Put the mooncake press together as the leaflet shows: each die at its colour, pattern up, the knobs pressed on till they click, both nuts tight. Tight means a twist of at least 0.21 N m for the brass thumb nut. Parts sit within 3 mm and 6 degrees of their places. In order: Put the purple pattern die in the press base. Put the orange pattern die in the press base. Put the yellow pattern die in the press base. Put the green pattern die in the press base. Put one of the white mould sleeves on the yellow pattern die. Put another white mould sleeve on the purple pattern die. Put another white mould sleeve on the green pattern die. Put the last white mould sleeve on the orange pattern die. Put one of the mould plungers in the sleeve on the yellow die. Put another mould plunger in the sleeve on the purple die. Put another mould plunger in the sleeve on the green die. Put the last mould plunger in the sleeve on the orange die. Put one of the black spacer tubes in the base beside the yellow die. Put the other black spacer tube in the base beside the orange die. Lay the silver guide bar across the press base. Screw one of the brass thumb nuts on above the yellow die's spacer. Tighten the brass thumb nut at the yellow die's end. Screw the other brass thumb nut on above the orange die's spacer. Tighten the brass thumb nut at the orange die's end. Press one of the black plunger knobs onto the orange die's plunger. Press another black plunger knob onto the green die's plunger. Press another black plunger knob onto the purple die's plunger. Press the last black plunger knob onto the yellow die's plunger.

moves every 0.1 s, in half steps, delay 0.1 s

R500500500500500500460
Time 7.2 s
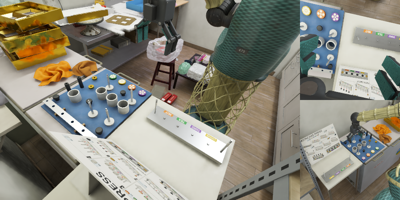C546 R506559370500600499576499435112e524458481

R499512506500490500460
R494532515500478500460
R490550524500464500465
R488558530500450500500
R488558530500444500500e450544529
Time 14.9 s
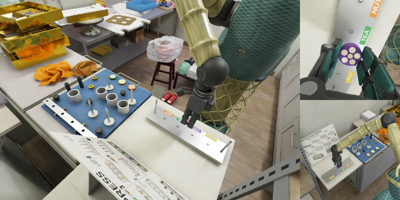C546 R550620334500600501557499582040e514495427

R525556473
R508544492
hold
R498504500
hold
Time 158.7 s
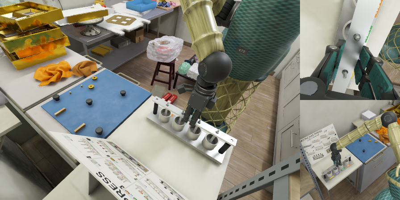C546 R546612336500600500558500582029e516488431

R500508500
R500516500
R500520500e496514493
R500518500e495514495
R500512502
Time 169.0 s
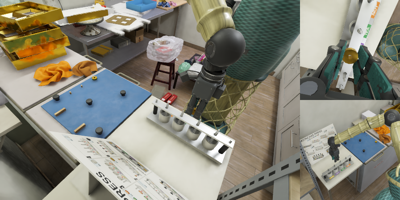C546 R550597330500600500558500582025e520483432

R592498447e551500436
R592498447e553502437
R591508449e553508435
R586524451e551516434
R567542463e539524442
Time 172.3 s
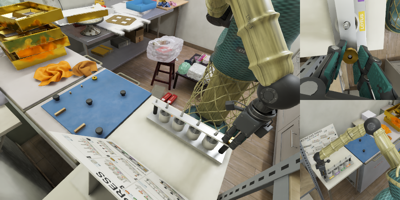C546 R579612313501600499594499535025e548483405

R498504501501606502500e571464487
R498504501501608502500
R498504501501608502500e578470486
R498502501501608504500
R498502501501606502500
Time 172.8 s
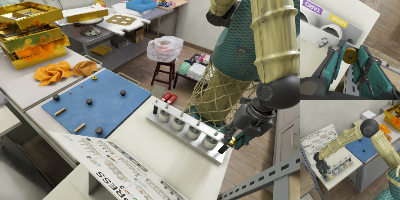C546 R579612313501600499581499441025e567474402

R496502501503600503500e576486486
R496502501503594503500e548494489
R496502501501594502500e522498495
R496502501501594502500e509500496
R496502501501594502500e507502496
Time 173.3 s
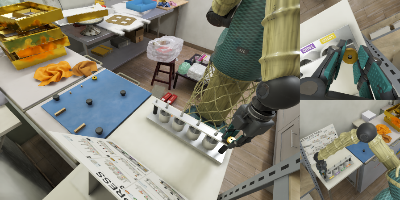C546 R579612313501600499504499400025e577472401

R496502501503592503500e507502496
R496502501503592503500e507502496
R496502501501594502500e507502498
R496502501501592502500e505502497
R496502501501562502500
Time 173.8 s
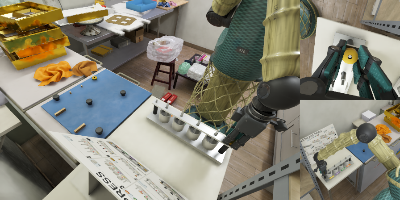C546 R579612313501600500427500431025e578472400

hold
R496502501500506502500
hold
hold
R496502501502500500515
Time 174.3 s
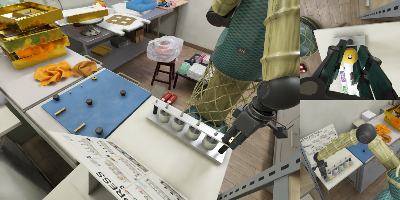C546 R579612313501600500416500446025e579472400

hold
hold
R496502501500500502500
hold
hold
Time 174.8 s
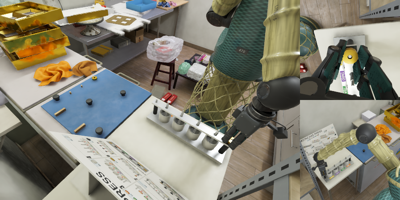C546 R579612313500600500416500446039e579472400

R502498500500498500500
R502498500500464500500e470506505
R502500500500422500500
R498502500500400498500e423520510
R500502500500394498500e417524510
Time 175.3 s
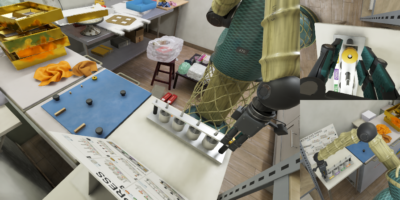C546 R579612313500600500441500419040e569474402

R502500499500394500500
R502500500500394500500e425532510
R502500500500394498500
R500500500500396498500e427538511
R500500500500396498500
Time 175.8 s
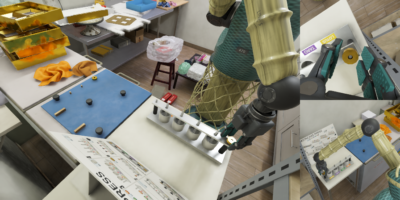C546 R579612313500600500535500406040e549483404

R502500500500394500500e438542507
R502500500500394500500
R502502500500394498500e445546507
R500502500500396498500
R500500500500396500500e453546507
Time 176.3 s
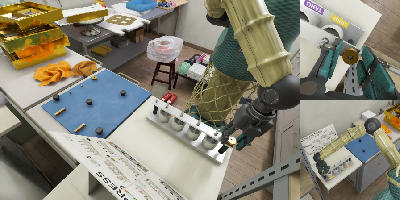C546 R579612313500600500597500478040e534494407

R502500499500394500500
R502500500500394498500e460546504
R502500500500394498500
R500502500500396498500e466542504
R502500500500396500500e468544502
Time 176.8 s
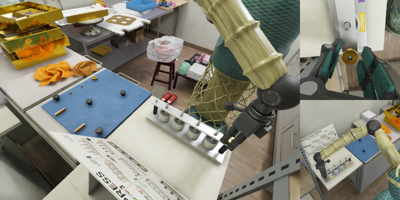C546 R579612313500600500572500569040e524506408

R500500500500394500500
R502500500500394498500e477538502
R502500499500394498500
R500502500500394500500e479538503
R500500500500394500500
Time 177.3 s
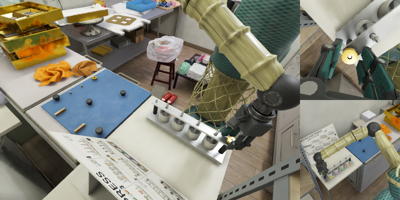C546 R579612313500600500482500598040e517516409

R502500500500394498500e483534502
R502500499500394498500e483534502
R500502500500394500500
R500500500500394498500e487528503
R502500500500394498500e487530503
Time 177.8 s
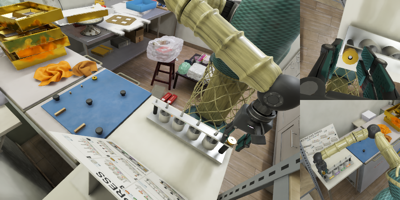C546 R579612313500600500408500539040e513524409

R502500500500398498500e489528501
R500500500500430500500
hold
hold
R502500500500500500500
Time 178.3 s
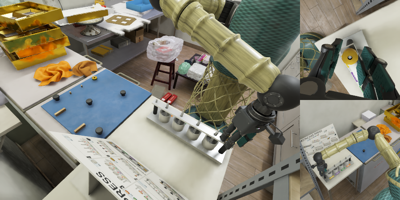C546 R579612313500600500402500480040e512527409

hold
R500500500500500500460
hold
hold
hold
R502500500500504500500
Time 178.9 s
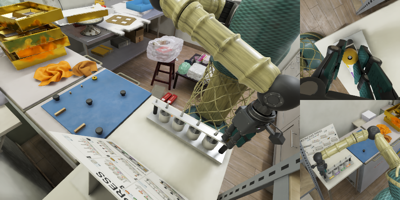C546 R579612313500600500402500479026e512527409

R502500500500536500500e500496502
R502500500500576500500
R502500500500600502500e508476500
R502500500500606502500
R500500500500606502500e511476499
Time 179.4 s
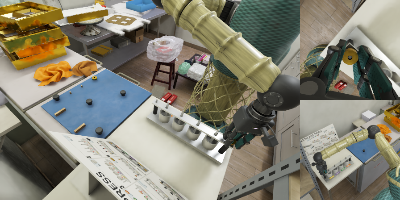C546 R579613313500600500407500536026e514523409

R500500500500606502500
R500500500500606502500e515468500
R500498500500606502500
R500498500500606502500e519466497
R500498500501606502500
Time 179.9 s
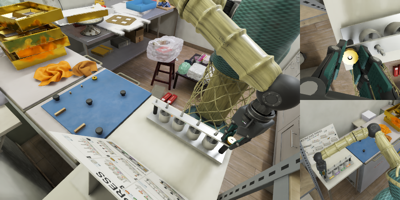C546 R579613313501600500479501598025e517515409

R500498500501606502500e524464496
R500498500501606502500
R500498500501606502500e528462495
R500498500501606502500
R500498500501606502500e534458494
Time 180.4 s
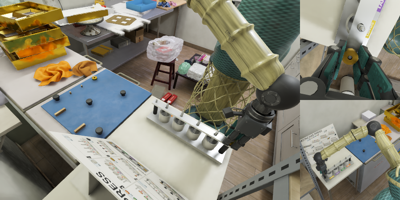C546 R579613313501600499570500572025e524504408

R500498500501606502500
R500498500501606502500e539458493
R500498500501606502500
R498498500501606502500e547456493
R498498500501606502500
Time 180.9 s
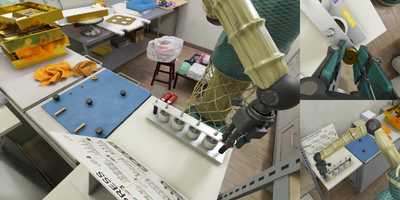C546 R579613313501600500598499482025e535493406

R498498500501606502500e554456491
R498498501501606502500
R498498501501606502500e564456491
R498498501501606504500e566460490
R498496501501606502500
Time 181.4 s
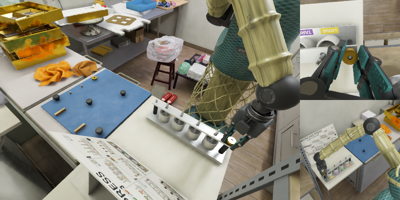C546 R579613313501600499539499408025e550482404

R498496501503606503500
R498496501503606503500e581468487
R498496501503606503500
R496496501503606503500e581476487
R496496501503604503500e578480486
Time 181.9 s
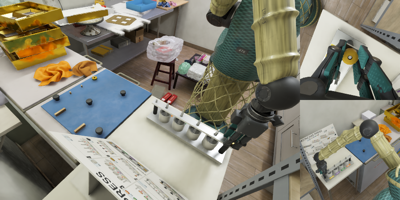C546 R579613313501600499444500417025e570474402

R496496501501570502500
R496496501501528502500
hold
hold
R496496501501498502515
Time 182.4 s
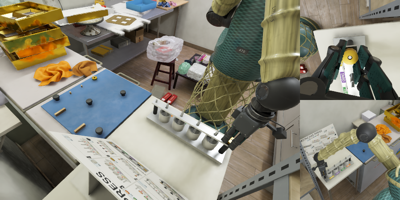C546 R579613313501600500415501447025e576473400

hold
hold
hold
R502500500500484500500
R502500500500442500500e455510507
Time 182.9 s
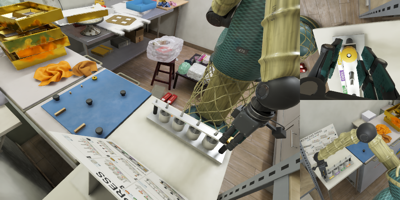C546 R578612313500600500416500445040e576472401

R500500500500408500500
R500500500500394498500e421524511
R502500500500394498500
R502502500500394498500e421532509
R502502500500392500500e423538510
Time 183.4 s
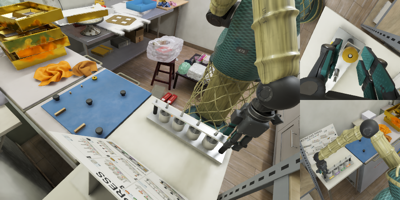C546 R579612313500600500487500401040e557479403

R500500500500392500500
R500500500500394498500e434542508
R502498499500394498500e434544508
R502500500500394500500
R500502500500394500500e445544507
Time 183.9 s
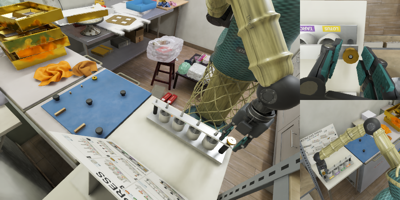C546 R579612313500600500577500436041e539489406

R502500500500394498500
R500500500500394498500e451548506
R500500500500394500500
R502502500500394500500e462546503
R504500499500392498500
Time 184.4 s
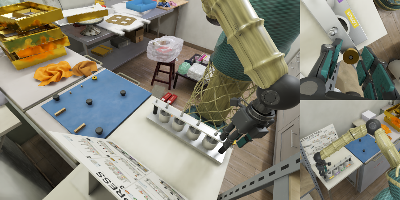C546 R579612313500600500596500529041e527501407

R502502500500392498500e466544504
R500500500500394500500e468542504
R500500500500394500500
R502500500500394498500e477538502
R502500500500394498500e477540502
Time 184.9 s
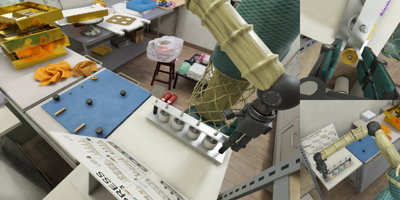C546 R579612313500600500527500596040e519512408

R500500500500392500500
R500500500500392500500e483534502
R502500499500394498500
R502502500500394498500e483536502
R500500500500394500500
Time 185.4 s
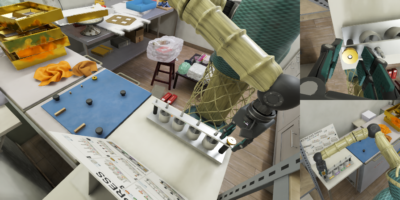C546 R579612313500600500434500575040e514521409

R502500500500394498500e487530501
R502500500500404498500
R500502500500428500500e491522502
R500504500500458500500
R502502500500482500500
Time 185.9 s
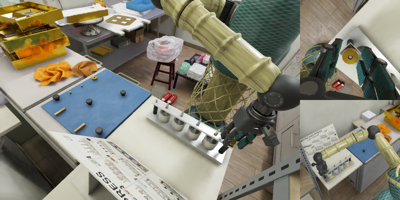C546 R579613313500600500400500503040e512528409

hold
hold
R500500500
R500500500500500500460
hold
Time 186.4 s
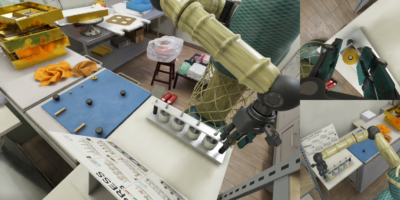C546 R579613313500600500400500499040e512527409

hold
hold
R502500500500516500500
R502500500500556500500e504488499
R500500500500590500500
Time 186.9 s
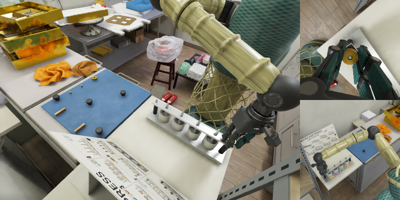C546 R579613313500600500400500509024e513526409

R500500500500602502500e511474499
R500500500500606502500
R500500500500606502500e513472499
R500500500500604502500
R500500500500604502500e515470498
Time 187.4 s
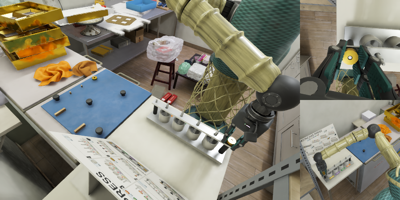C546 R579613313501600500449501586024e516519409

R500500500501604502500
R500500500501606502500e522466495
R500498500501604502500
R500498500501606502500e526462496
R500498500501608502500
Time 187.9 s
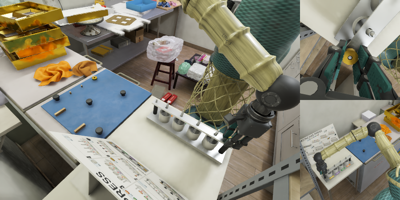C546 R579613313501600499543500590024e521509408

R500498500501610502500e530460495
R500498500501610502500
R500498502501610502500e536456495
R500498502501610502500
R500498502501610502500e545454493
